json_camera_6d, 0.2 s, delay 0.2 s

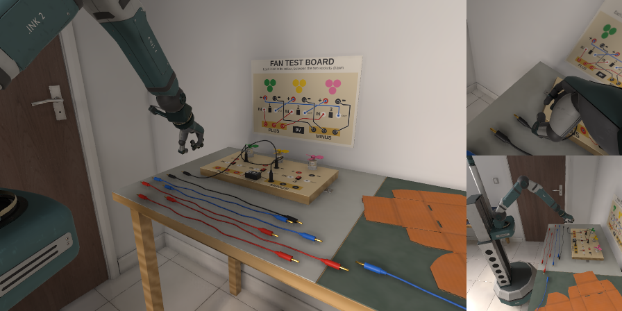R -145 -9 956, -17 88 45, 61 -26 74, 11, tips 18 28 106, 18 65 107, 7 44 74. Base. Camera 364, -3 -95 -31
{"arm": {"position": [-0.145, -0.009, 0.956], "rotation": [-0.772, -0.400, 0.495, 0.614, -0.264, 0.744], "gripper": 0.011, "thumb": [0.018, 0.028, 0.106], "index": [0.018, 0.065, 0.107], "middle": [0.007, 0.044, 0.074]}, "base": [0.000, 0.000, 0.000]}

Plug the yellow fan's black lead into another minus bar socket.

{"arm": {"position": [-0.153, 0.042, 0.975], "rotation": [-0.773, -0.405, 0.488, 0.609, -0.262, 0.749], "gripper": 0.012, "thumb": [0.018, 0.028, 0.106], "index": [0.018, 0.065, 0.107], "middle": [0.007, 0.044, 0.074]}, "base": [0.000, 0.000, 0.000]}
